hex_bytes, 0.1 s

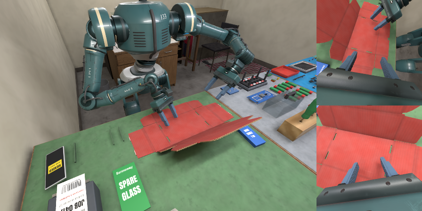R 56 490 480, 43 81 -39, -62 -5 -79, 64. L 262 404 577, -60 74 -29, -44 -1 90, 69. Base. Camera 1330, -1 64 77, 100 1 0

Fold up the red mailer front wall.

8577FD8338E37B969273E85C8A48F381C69080F5E7800800800
